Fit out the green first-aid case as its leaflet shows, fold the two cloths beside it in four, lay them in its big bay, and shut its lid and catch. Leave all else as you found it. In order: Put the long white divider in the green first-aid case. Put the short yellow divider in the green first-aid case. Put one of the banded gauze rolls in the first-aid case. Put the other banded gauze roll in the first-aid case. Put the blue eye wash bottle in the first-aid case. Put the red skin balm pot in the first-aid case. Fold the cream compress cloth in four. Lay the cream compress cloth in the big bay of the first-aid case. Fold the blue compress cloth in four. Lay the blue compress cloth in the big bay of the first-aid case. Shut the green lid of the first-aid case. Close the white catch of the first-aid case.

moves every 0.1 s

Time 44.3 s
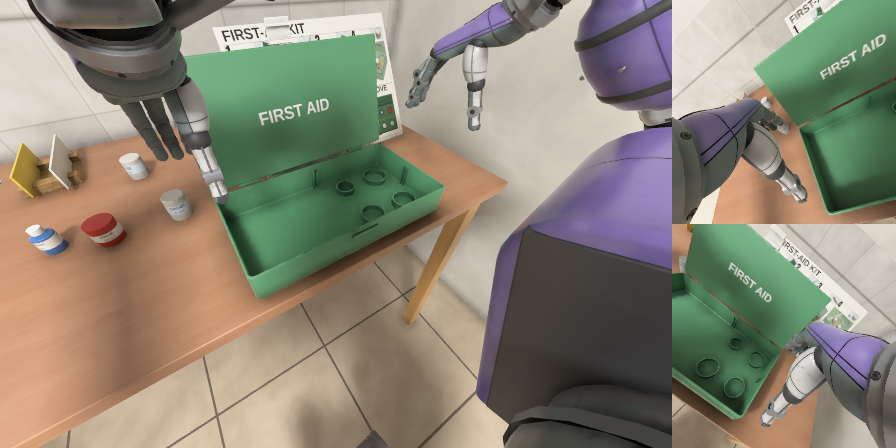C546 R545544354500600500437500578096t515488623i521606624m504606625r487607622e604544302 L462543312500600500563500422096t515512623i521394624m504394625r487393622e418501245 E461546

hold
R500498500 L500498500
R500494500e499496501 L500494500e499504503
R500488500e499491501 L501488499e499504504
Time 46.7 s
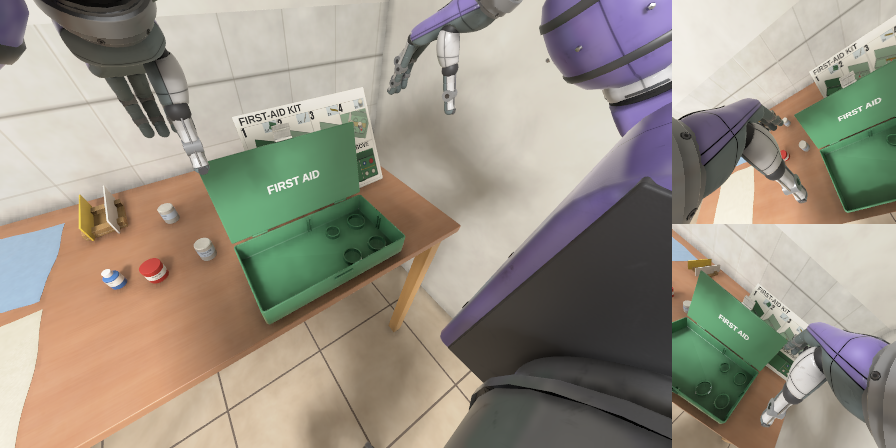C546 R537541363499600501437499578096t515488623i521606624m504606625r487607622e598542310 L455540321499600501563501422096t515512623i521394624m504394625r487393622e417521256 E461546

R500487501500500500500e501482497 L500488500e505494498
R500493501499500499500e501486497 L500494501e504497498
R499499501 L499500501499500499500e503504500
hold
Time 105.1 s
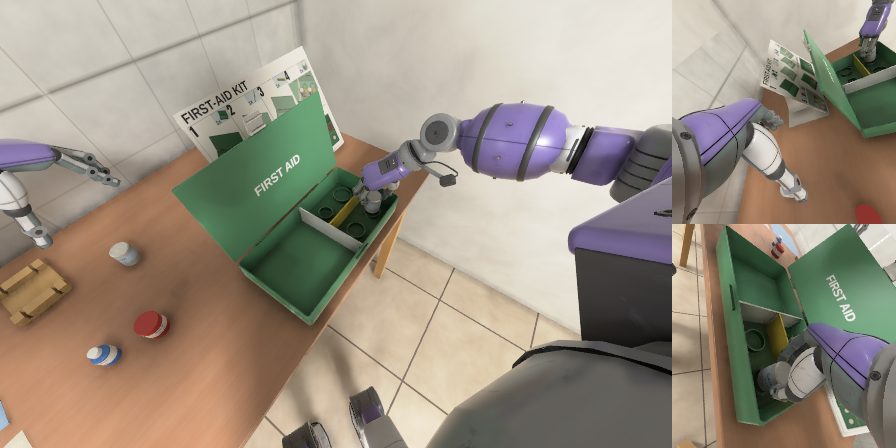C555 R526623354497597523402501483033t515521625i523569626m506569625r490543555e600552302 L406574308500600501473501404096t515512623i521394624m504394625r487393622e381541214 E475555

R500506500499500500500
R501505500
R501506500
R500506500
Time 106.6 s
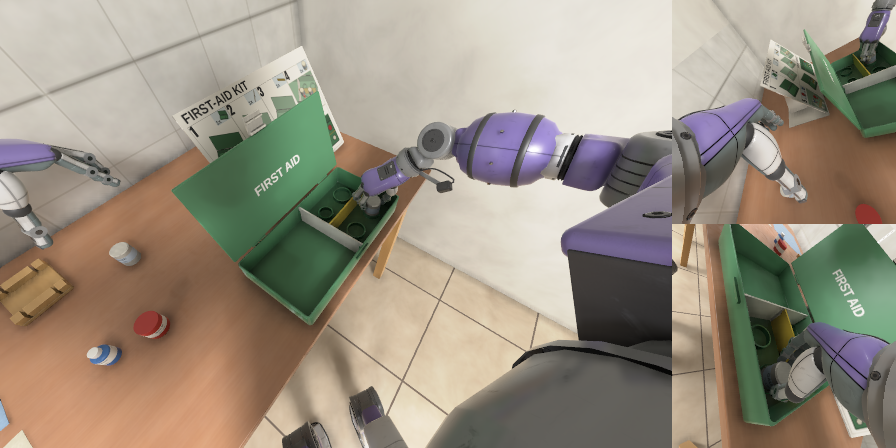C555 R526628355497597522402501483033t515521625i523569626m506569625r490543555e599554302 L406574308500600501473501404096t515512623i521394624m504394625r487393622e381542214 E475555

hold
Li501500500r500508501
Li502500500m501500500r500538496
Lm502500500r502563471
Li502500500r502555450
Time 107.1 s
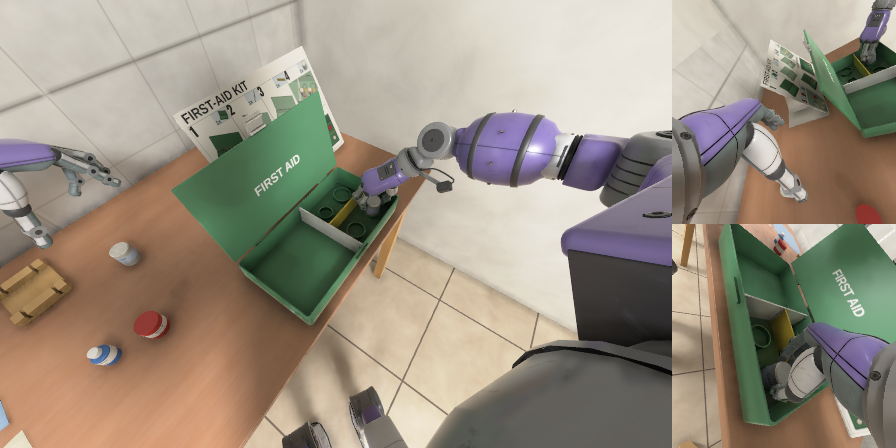C555 R526628355497597522402501482033t515521625i523569626m506569625r490543555e599554302 L406574308500600501473501404096t515512623i523394624m505394625r488445608e381542214 E475555

Lr503530453
Lr501506471
hold
Lr500499495
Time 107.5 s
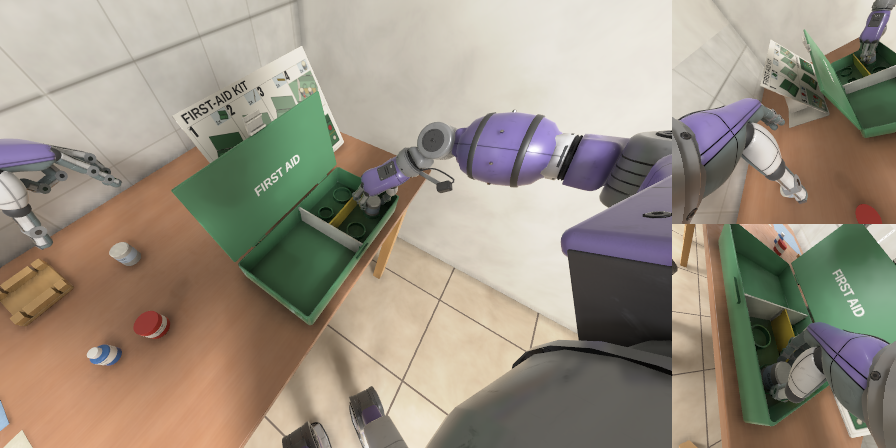C555 R526628355497597522402501482033t515521625i523569626m506569625r490543555e599554302 L406574308500600501473501404096t515512623i524395624m506394625r490460568e381542214 E475555

Rt500507499i500496499m500497499 L495507502500499500500t500495501i500509501m500506500
Rt499500500i500499500m500499500 L487518505500498500500t500489501i500514501m500511500
Rt500499500i500501500m500501500 L478531509500496500500t500489501i500514501m500512500
Rt500499500i500502500m500502500 L472541512500495500500t500487500i500511500m500512500
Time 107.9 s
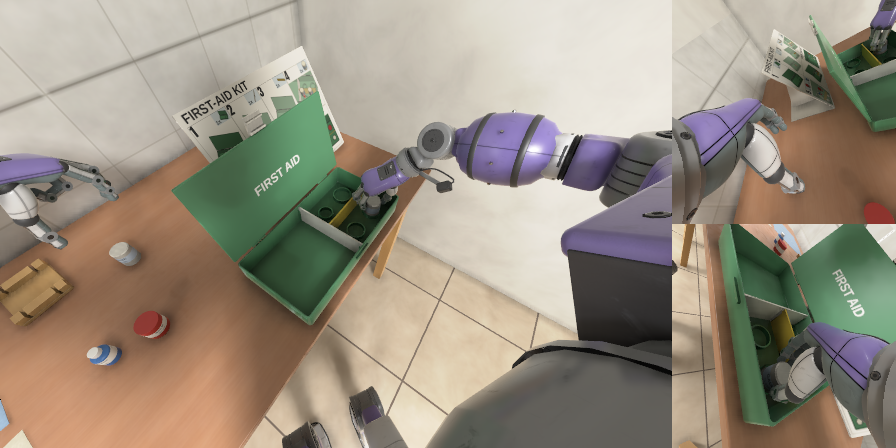C555 R526628355497597522402501483036t515519625i524570626m506569626r490543555e599554302 L401581310500600500476501403083t515503624i524408626m506403625r490459566e382544215 E475555

R500496500t500498500i500503500m500503500 L468546514500494500500t500489500i500504500m500511500
R500487500t500498500i500503500m500503500 L466548514500494500500t500494500i500504500m500505500
R500478501t500494500i500508500m500507500r500498504 L467546514501494500500t500496500i500502500m500505500
R500473501t500497500i500506500r500497506 L467547513501494501500t500491500i500505500r500500499
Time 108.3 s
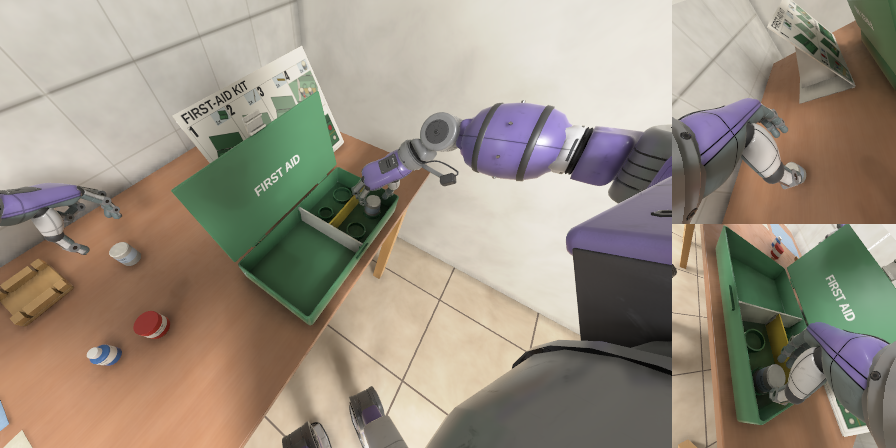C555 R526621355497597522402501483045t515515625i524576626m506575626r490542557e600552302 L386604317501600500486501401065t515493624i524414626m506413625r490459566e384551218 E475555

R500474500r500497507 L471542512500495501500t500498500i500501500
R500477500m501502500r500499506 L477533510500496501500t500491500i500504500m500504500e506510515
R501484500r500500505 L485521507501497500500t500503500i500499500m501500500
R500492500 L492510503r500500501
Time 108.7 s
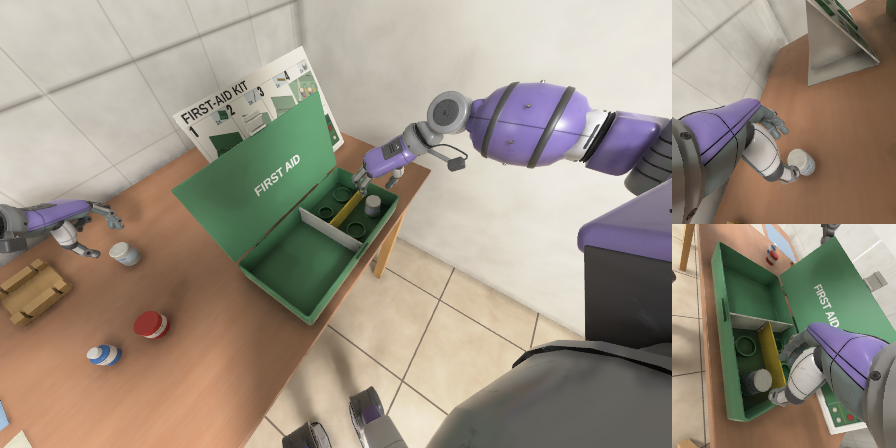C555 R526613355497597522402501483049t515515625i524578626m506578626r490540565e602548301 L377616320501600501491501400057t515488624i524416626m506416625r490459565e386556224 E475555

hold
Lm500499500
hold
hold
L500512500
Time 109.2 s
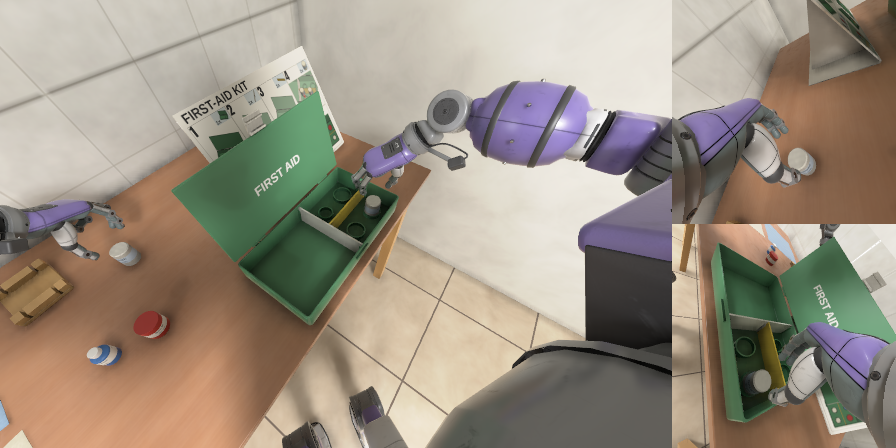C555 R526613355497597522402501482049t515515625i524578626m507578626r490540566e602548301 L377616320501600501491501400061t515491624i524415626m507415625r490459566e387557225 E475555

L500524501
L500531501
L500527502
L500517500
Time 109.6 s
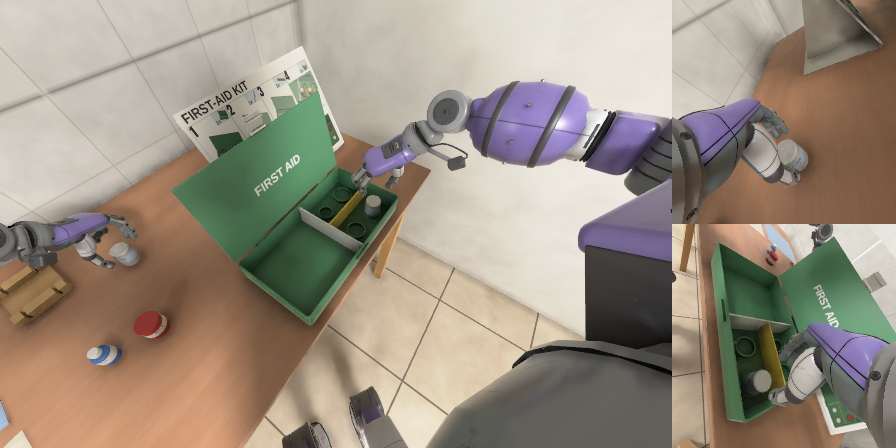C555 R526613355497597522402501482049t515515625i524578626m507578626r490540566e602548301 L377628321501600501491501400061t515491624i524415626m507415625r490459566e389562227 E475555

hold
L500501500
L500500500t500497500i500502500m500503500
Lt500495500i500504500m500505500
Lt500495500i500504500
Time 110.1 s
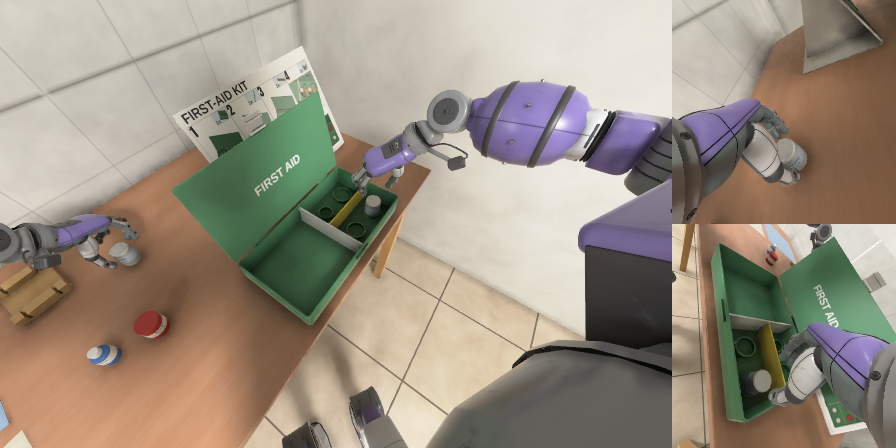C555 R526613355497597522402501482049t515515625i524578626m507578626r490540566e602548301 L377628321501600501491501400057t515489624i524417626m506417625r490459566e390562227 E475555

Lt500495500i500505500m500505500
L500500500t500496500i500505500m500505500
Lt500496500i500505500m500505500
Lt500496500i500505500m500505500
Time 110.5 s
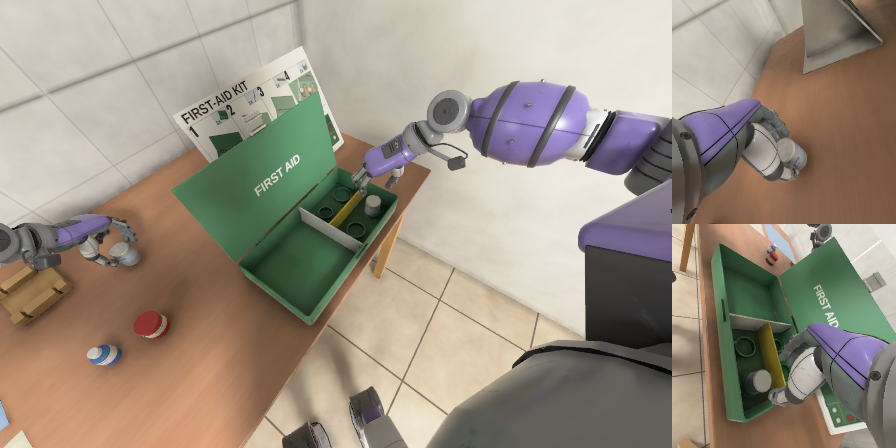C555 R526613355497597522402501482049t515515625i524578626m507578626r490540566e602548301 L377628321501600501491501400046t515484624i524423626m506423625r490459566e390562227 E475555

Lt500496500i500506500m500505500
Lt500496500i500506500m500505500
Lt500496500i500506500m500505500
Lt500496500i500506500m500505500
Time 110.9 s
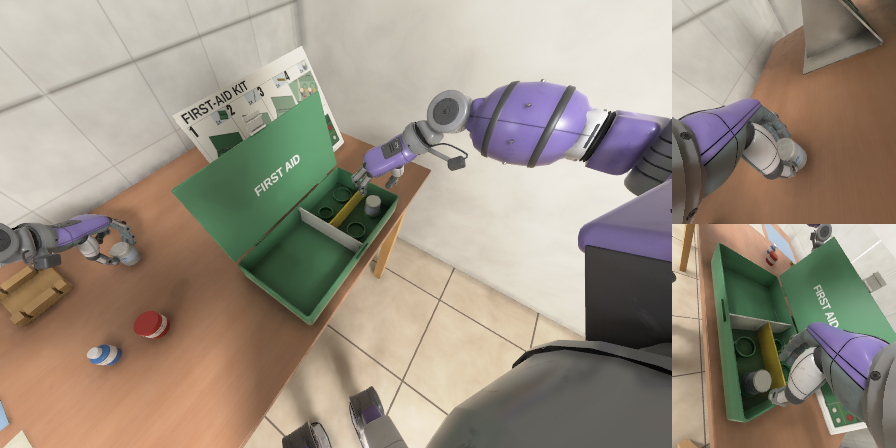C555 R526613355497597522402501482049t515515625i524578626m507578626r490540566e602548301 L377628321501600501491501400037t515480624i524429626m506429625r490459566e390562227 E475555

Lt500501500i500506500m500500499
Lt500496499i500502499m500502499r500500499
Lt500490498i499503498m500503498r500500497
Lt501484497i499504498m500506498
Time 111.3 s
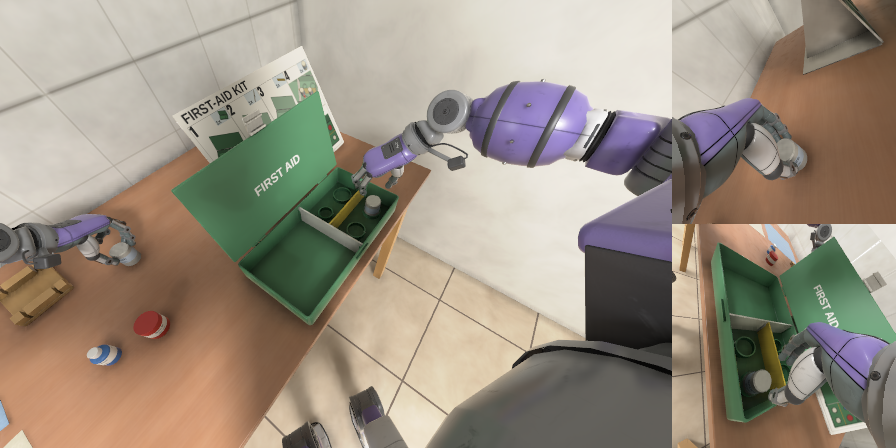C555 R526613355497597522402501482049t515515625i524578626m507578626r490540566e602548301 L377628321501600501491501400035t515480624i524431625m506430625r490459565e390562227 E475555

Lt501488498m500505499r500500497
Lr500500497
Li499506499
Lt501489498m499506498r500500497
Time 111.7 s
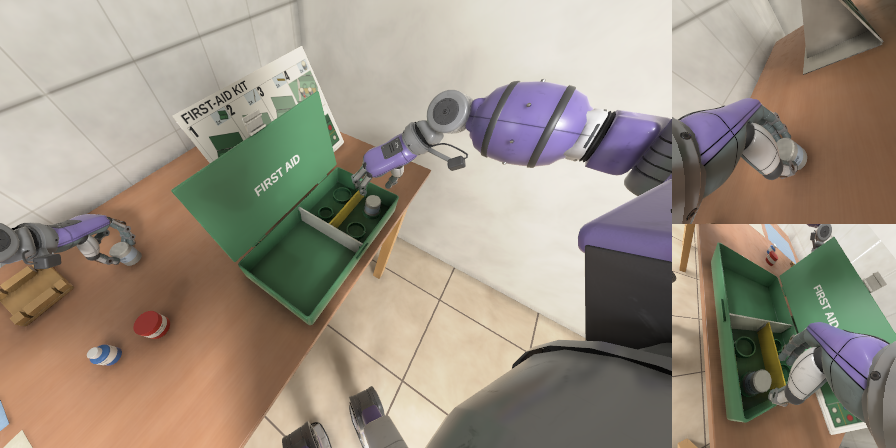C555 R526613355497597522402501482049t515515625i524578626m507578626r490540566e602548301 L377628321501600501491501400034t515479624i524431625m507430625r490459562e390562227 E475555

hold
Lt501488498r500499497
R502500502499500500500 L500498500r500499497
R510498510496499499500 L500485500t501487498
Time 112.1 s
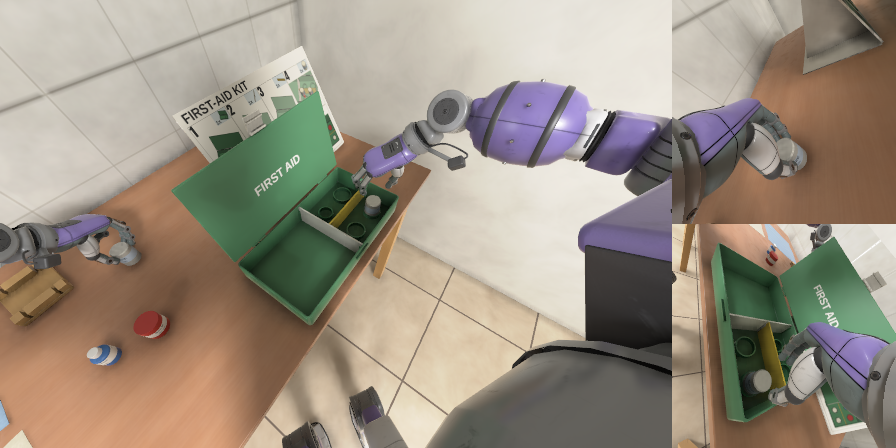C555 R526613355497598522402501483049t515515625i524578626m507578626r490540566e602548301 L377628321501600501491501400034t515479624i523431625m506430625r490459558e390562227 E475555

R519496519493498499500 L502472498r500499498
R527494527490497498500 L512469490500501499500
R531493532488496498500 L523472480500503498500
R528494529489496498500 L533478471501504497500e489483464
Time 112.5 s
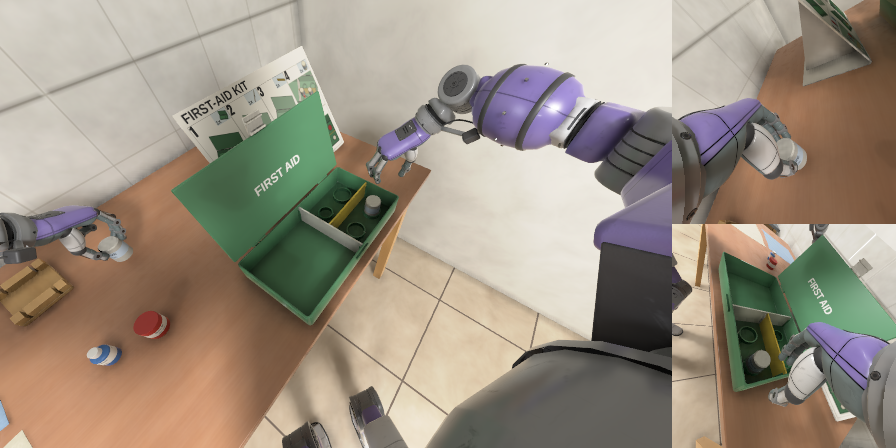C555 R537611365498600508402500478049t515515625i524578626m507578626r490540566e595551306 L382617317501600501489501401034t515479624i523431625m506430625r490458556e386557220 E475555

R522495522491497498500 L541482464501505496500
R512497511495498498500 L544485462501505496500
R504499504 L545486463501506496500
L547487466501506495500
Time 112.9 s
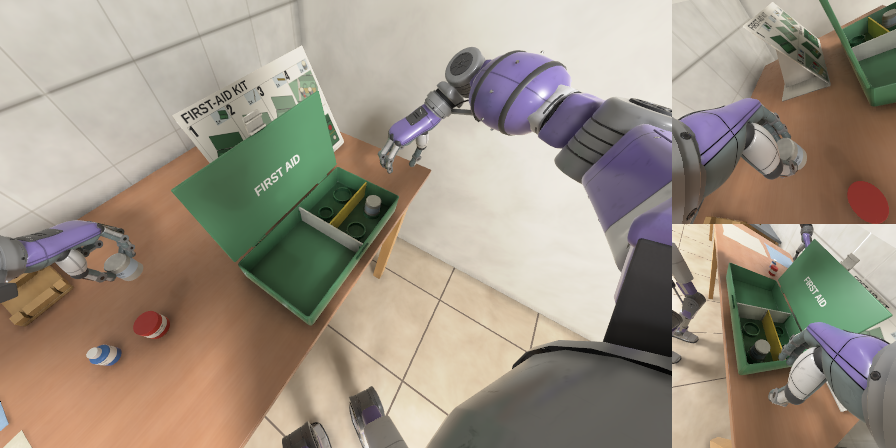C555 R543609370499600499403499475049t515515625i524578626m507578626r490540566e588551312 L400609301506600503482504402033t515479624i523431625m506430625r490458556e383550204 E475555

L550488471501506495500
L554489480501506495500
L557491489501506496500
L559494498
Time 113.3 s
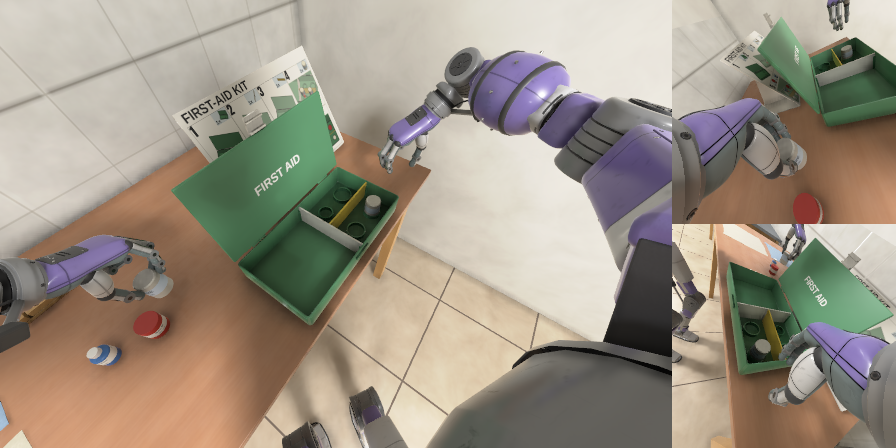C555 R543609370500600500403500475049t515515625i524578626m507578626r490540566e588551312 L422605292512599504474507404033t515479624i523431625m506430625r490458556e383548198 E475555

L559496506
L557498514500498500500e507528540
L557499519499496501500
L556500524499496502500
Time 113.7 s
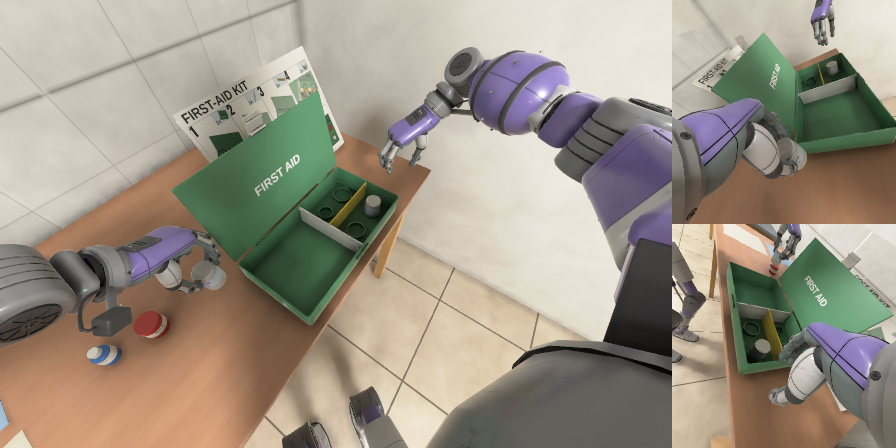C555 R543609370500600500403500475049t515515625i524578626m507578626r490540566e588551312 L446604297511599504476507403033t515479624i523431625m506430625r490458556e386559214 E475555

L555501526499496502500
L554502529500497502500
L551503531500497502500e538522559
L550503532500497502500e542515556
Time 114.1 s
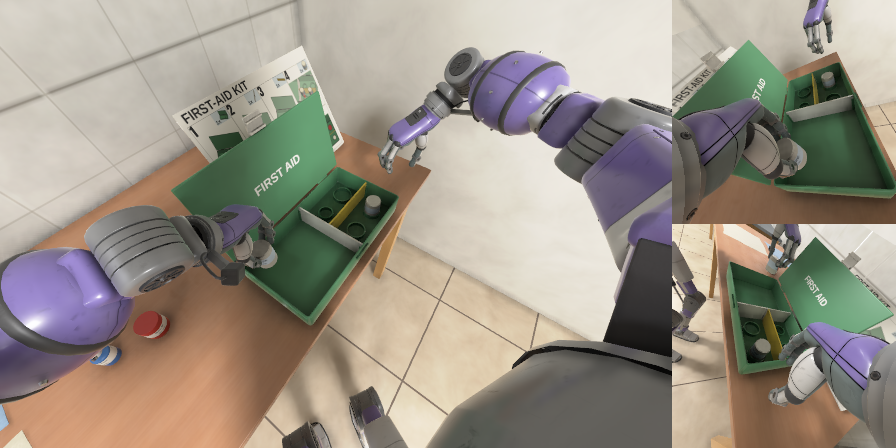C555 R543609370500600500403500475049t515515625i524578626m507578626r490540566e588551312 L469604309508600503481505402033t515479624i523431625m506430625r490458556e400572239 E475555

L551503533499497502500e546512552
L550503532499497502500e548508546
L550504532500497502500e550504542
L550504533500497502500t500488498r500499499e551500537
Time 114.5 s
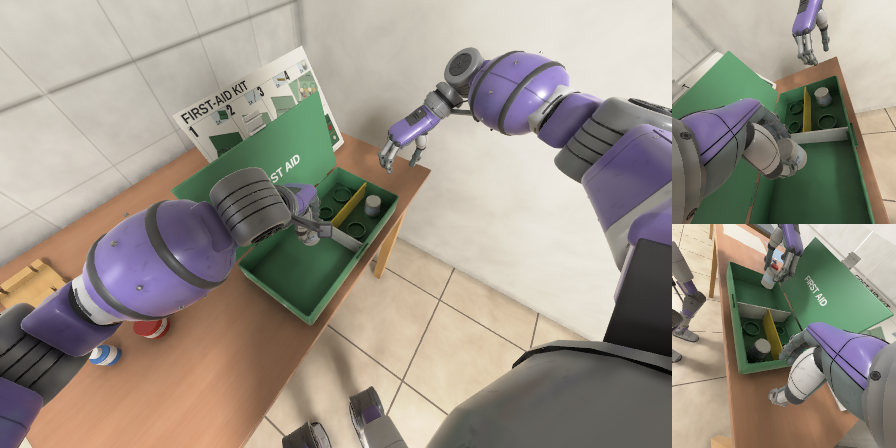C555 R543609370500600500403500475049t515515625i524578626m507578626r490540566e588551312 L490606323505600502485503401033t515479624i523431625m506430625r490458556e420576260 E475555

L550504532500497502500e553497533
L549505532500497502500e553492529
L544508529500497502500e544483527
L532516521e529480521
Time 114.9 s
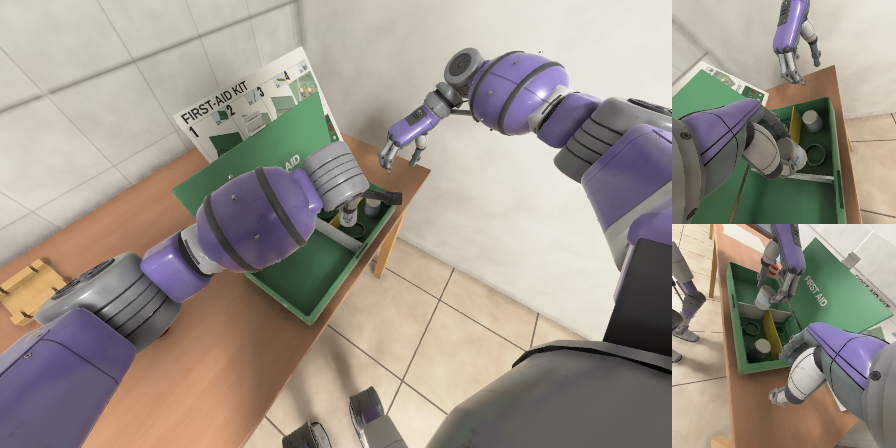C555 R543610370500600500403500475049t515515625i524578626m507578626r490540566e588551312 L511609336501600501490501401034t515479624i523431625m506430625r490457555e442572273 E475555

L517525512e514485512
L507530506e506493505
L501528502e502502500
L499518500500500500500
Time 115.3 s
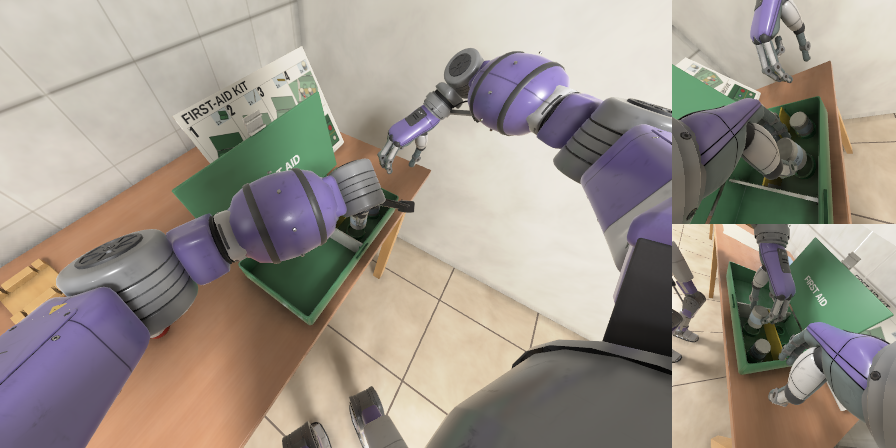C555 R543610370500600500403500475049t515515625i524578626m507578626r490540566e588551312 L516620339501600501490502400034t515479624i523431625m506430625r490457555e447568276 E475555

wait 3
L500500500
hold
hold
L500501500
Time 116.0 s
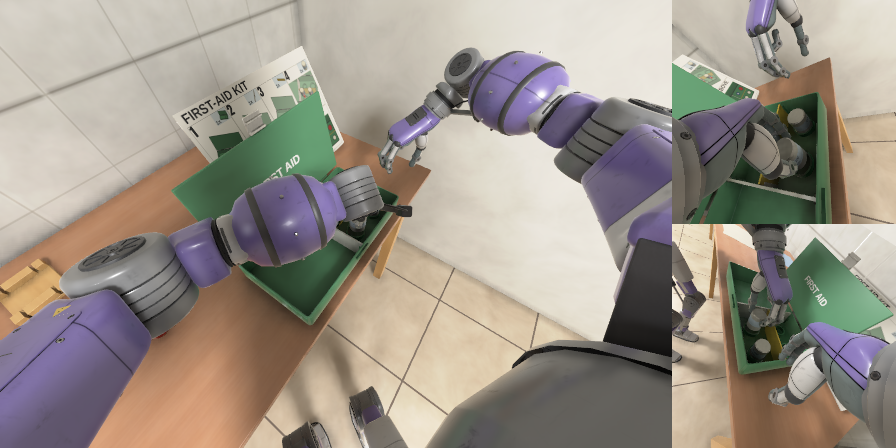C555 R543610370500600500403500475049t515515625i524578626m507578626r490540566e588551312 L515621339501600501490501400034t515479624i523431625m506430625r490457555e447569276 E475555

L500504500
L500506500
L501506500501500501500
L500505500
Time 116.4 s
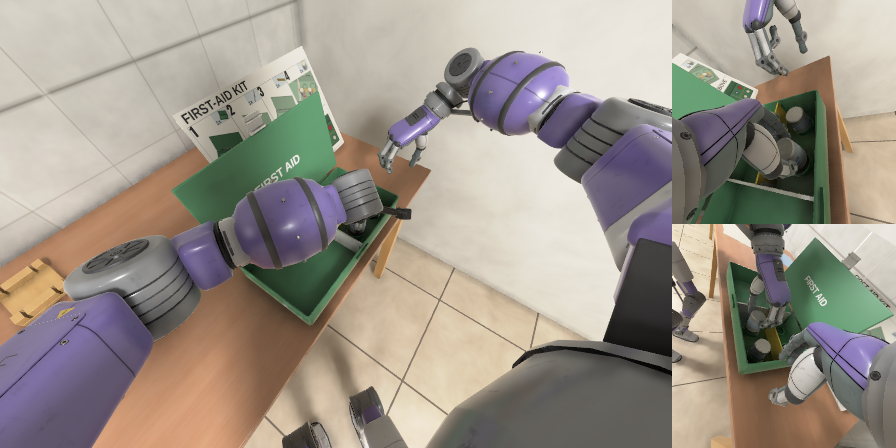C555 R543610370500600500403500475049t515515625i524578626m507578626r490540566e588551312 L515623339500600502490502400034t515479624i523431625m506430625r490457555e447570275 E475555

L500505500
L499506500
L500506500
L500506500
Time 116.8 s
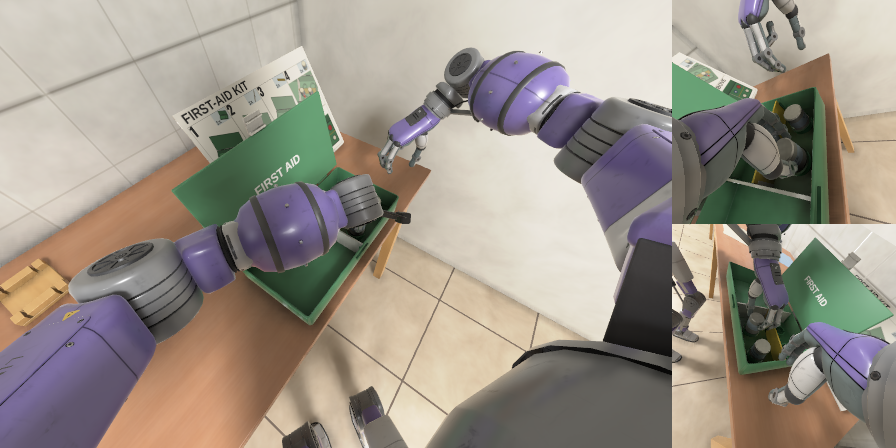C555 R543609370500600500403500475049t515515625i524578626m507578626r490540566e588551312 L515625339500600502490502400033t514479624i523432625m506430624r490457555e448571275 E475555

L500500500
hold
Lt502486497m501505499
hold
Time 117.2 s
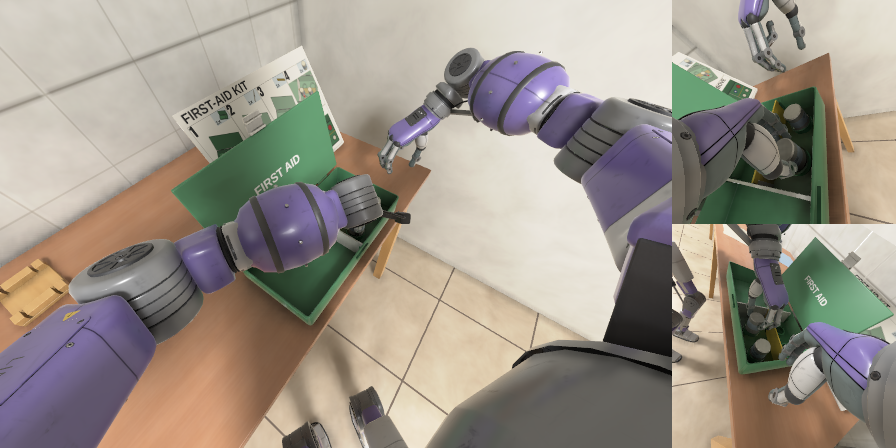C555 R543610370500600500403500475049t515515625i524578626m507578626r490540566e588551312 L515625339500600502490502400034t514480624i523432625m506430624r490457555e448571275 E475555

hold
hold
L501493499
L501488499499499501500
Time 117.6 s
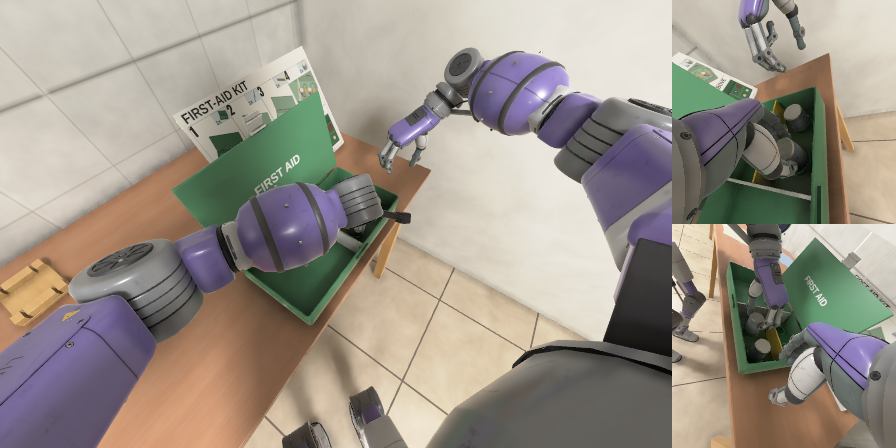C555 R543610370500600500403500475049t515515625i524578626m507578626r490540566e588551312 L515624339500600502490502400033t515479624i524431625m507430625r490457555e448571275 E475555

L500491499
L500497500
hold
hold
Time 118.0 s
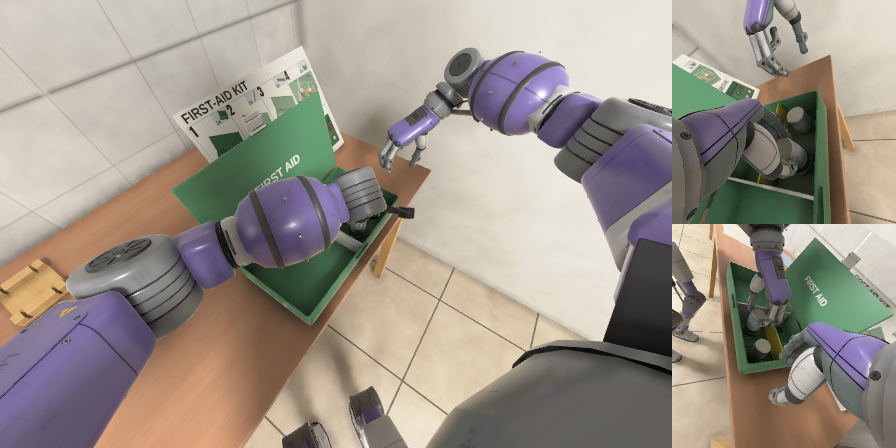C555 R543610370500600500403500475049t515515625i524578626m507578626r490540566e588551312 L515622339499600501491501400033t515479624i524431625m507430625r490457555e448570276 E475555

hold
L500501500
L499503500499500500500
L499505500
L498506500499500501500
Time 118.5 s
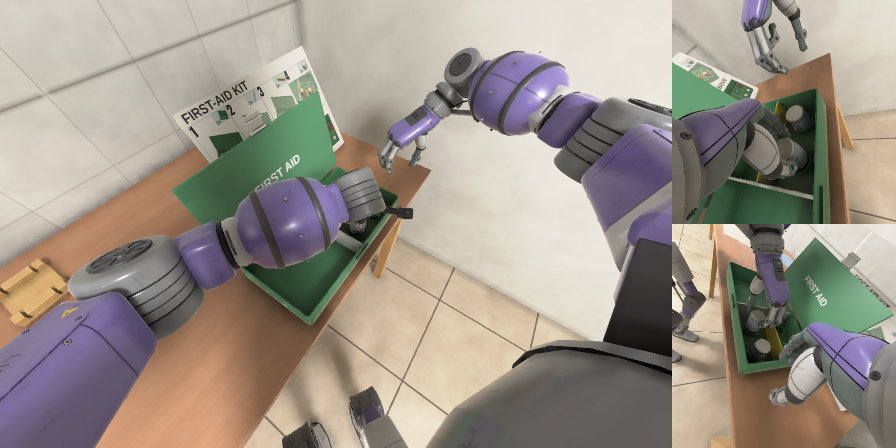C555 R543610370500600500403500475049t515515625i524578626m507578626r490540566e588551312 L515623339499600500491500400033t515479624i524431625m507430625r490457555e448570275 E475555

L498506500498500501500
L499505500
L500505500
L500506500
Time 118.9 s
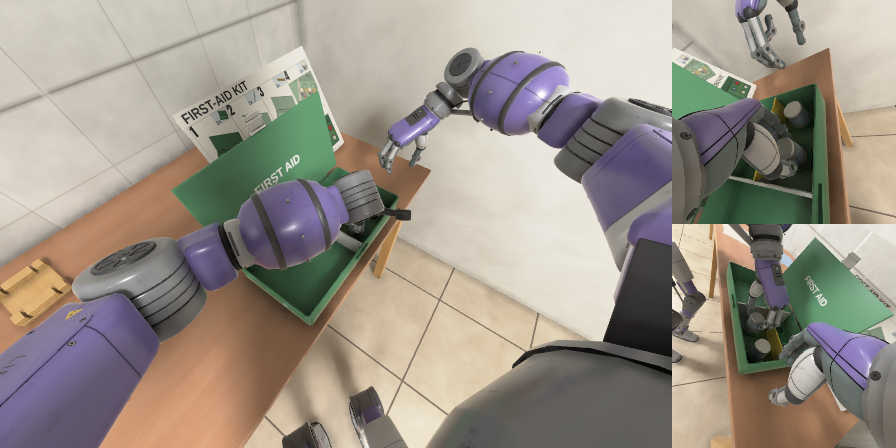C555 R543610370500600500403500475049t515515625i524578626m507578626r490540566e588551312 L515626339498600499491498400033t515479624i524431625m507430625r490457555e449570275 E475555

L500506500
L500506500
L500506500t502487498m500507498
hold
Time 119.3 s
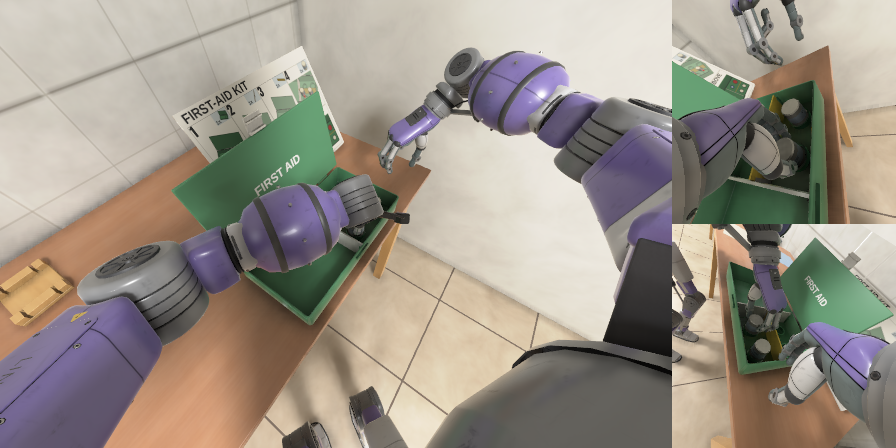C555 R543609370500600500403500475049t515515625i524578626m507578626r490540566e588551312 L515628339498600499491499400033t515479624i524431625m507430625r490457555e449572275 E475555

hold
L500500500
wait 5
Lt501493499i500503500m500503499
Lt500499500i500501500m500501500
Lt500501500i500499500m500499500
Lt500502500i500498500m500498500
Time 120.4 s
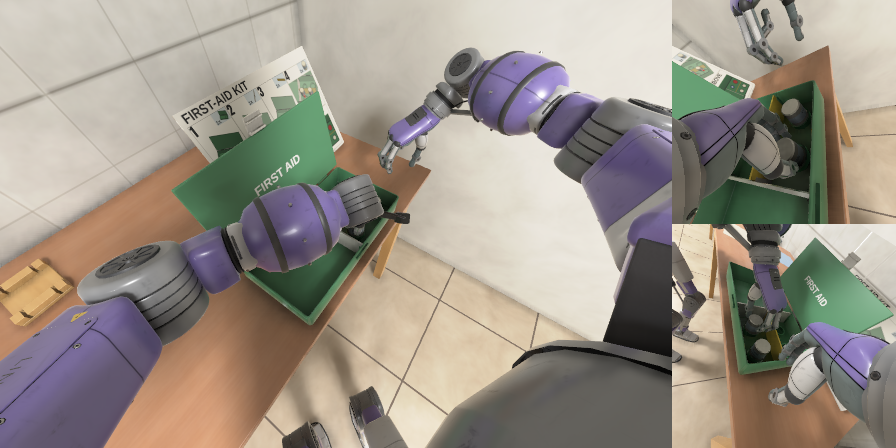C555 R543610370500600500403500475049t515515625i524578626m507578626r490540566e588551312 L515628339498600499491499400036t516481625i524430626m507429625r490457555e449572275 E475555

Lt500502500i500497500m500498500
Lt500502500i500497500m500497500
Lt500505500i500493500m500494500r500502503
Lt500503500r500501505
Lr500501505
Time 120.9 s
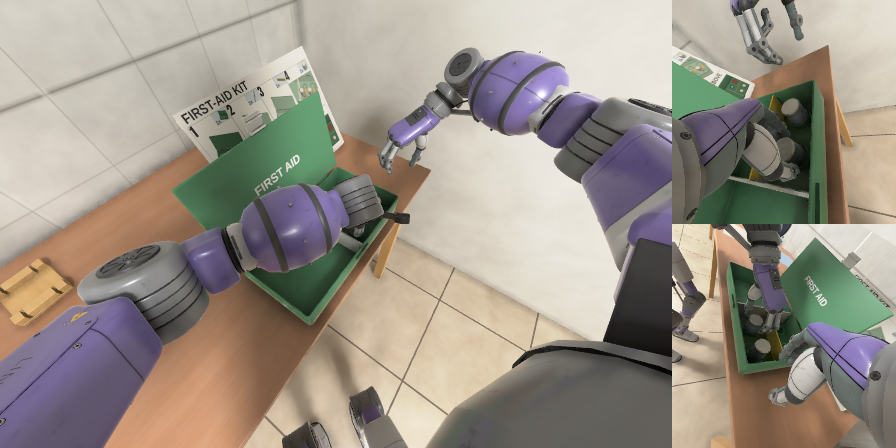C555 R543610370500600500403500475049t515515625i524578626m507578626r490540566e588551312 L515628339498600499491498400047t515485625i524424626m507424625r490458558e449572275 E475555

Lr500501506
Lr500501505
Lr500501504
L500493500r500501503
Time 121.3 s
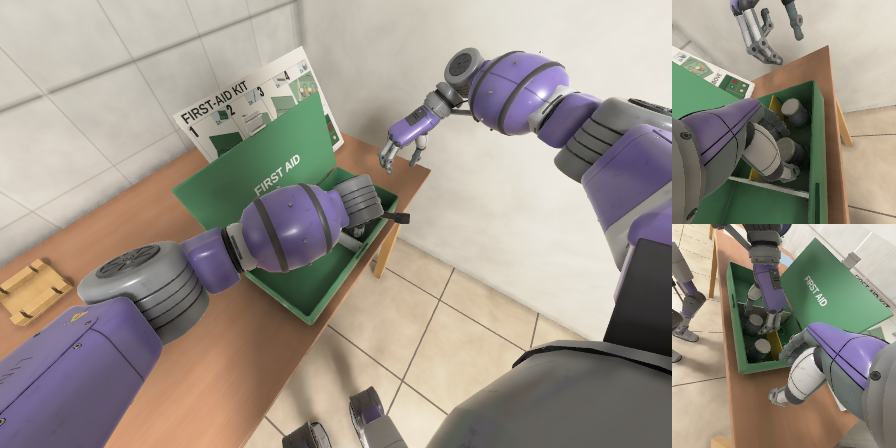C555 R543610370500600500403500475049t515515625i524578626m507578626r490540566e588551312 L515628339498600499491498400048t515485625i524422626m507422625r490459564e449572275 E475555

L500480500
L498469498t500502500i500497500m500496501
L495465493499500501500
L489467483498498501500i500497500
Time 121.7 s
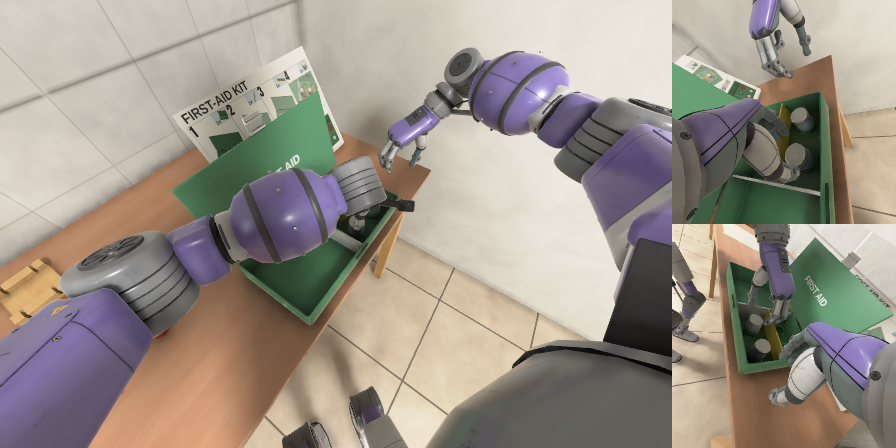C555 R543610370500600500403500475049t515515625i524578626m507578626r490540566e588551312 L514617337498600498491498400052t515486625i524420626m507420626r490460566e446568276 E475555

L479473469498497500500e471494496
L468481462500497499500e458499488
L459486463504498497500e449503478
L453491467505499496500e444505470
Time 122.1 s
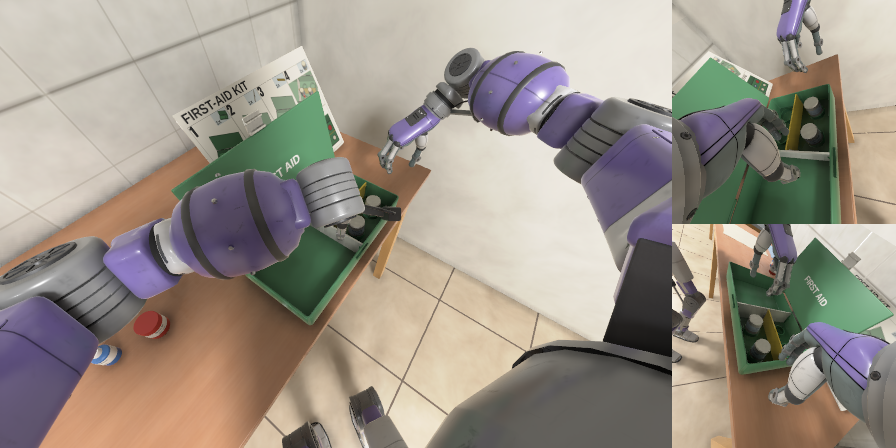C555 R543610370500600500403500475049t515515625i524578626m507578626r490540566e588551312 L502607324499600500495500400053t515487625i524419626m507419626r490460566e430567272 E475555

L448498469504499497500e444503463
L448503471502500498500e448500460
L448505472500501500500e451495457
L449507473e456492456
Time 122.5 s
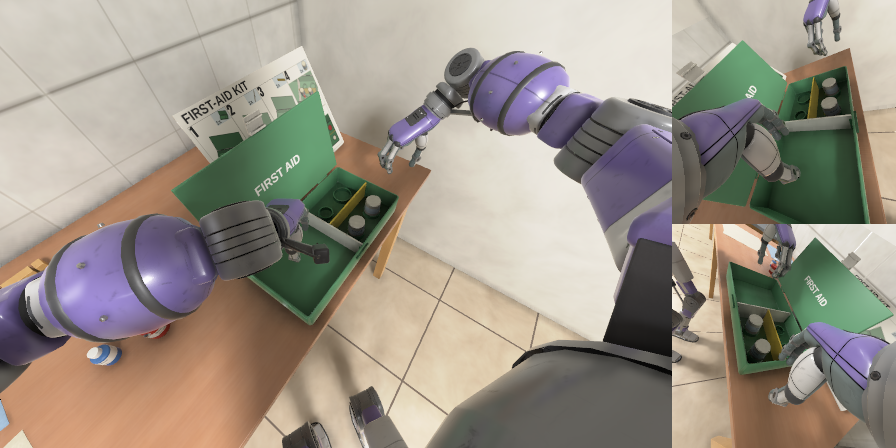C555 R543610370500600500403500475049t515515625i524578626m507578626r490540566e588551312 L480607312503600505495505400053t515487625i524419626m507419626r490460566e408567255 E475555

L447507473499501501500
L447507473498501501500
L448506474
L448508474e471478443
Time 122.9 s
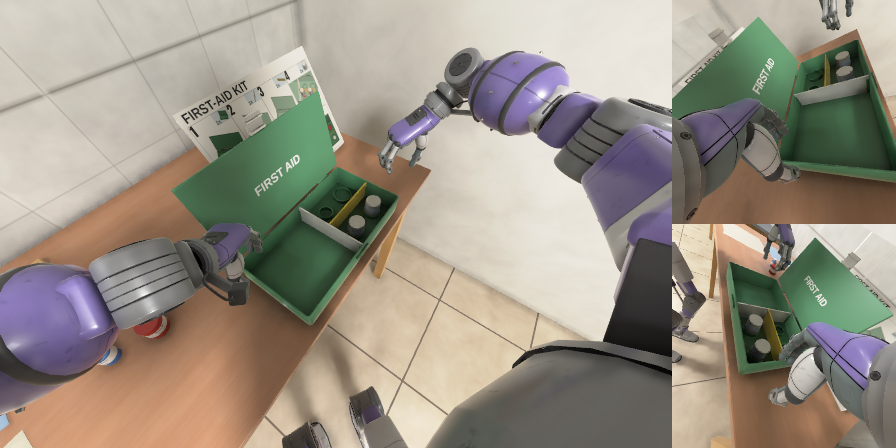C555 R543610370500600500403500475049t515515625i524578626m507578626r490540566e588551312 L457610300502600503494503400053t515487625i524419626m507419626r490460566e391562233 E475555

L449508474499501500500
L447508474
L449508474499501501500
L449508474
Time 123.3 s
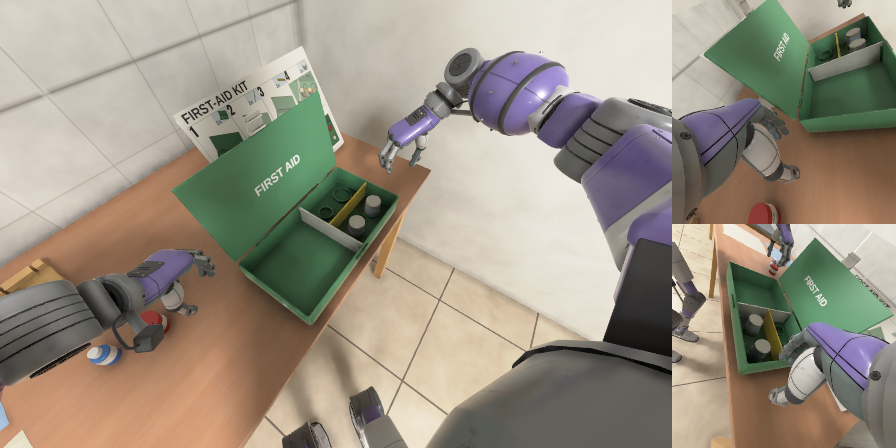C555 R543610370500600500403500475049t515515625i524578626m507578626r490540566e588551312 L436613290501600502492502400053t515487625i524419626m507419626r490460566e383551209 E475555

L447508474
L446508474499500500500
L448508474
L448508474499501501500
